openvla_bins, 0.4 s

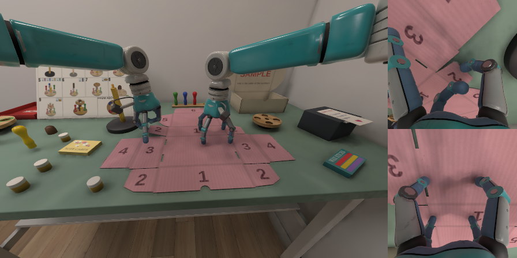R 72 16 452, 0 86 50, -75 -33 57, 106, tips 0 -60 123, 60 0 123, 0 60 123, -60 0 123. L -140 -2 460, 14 86 49, -99 15 2, 0, tips 0 27 114, 98 0 106, 0 17 79, -99 0 106. Base. Head -3 30. Camera 1103, 0 -87 -50

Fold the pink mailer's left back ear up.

128 128 128 128 128 128 182 128 129 127 128 128 128 128 128 128 128 128 128 132 116 122 128 128 128 1 128 128 128 128 128 128 128 128 128 128 128 128 128 128 128 128 128
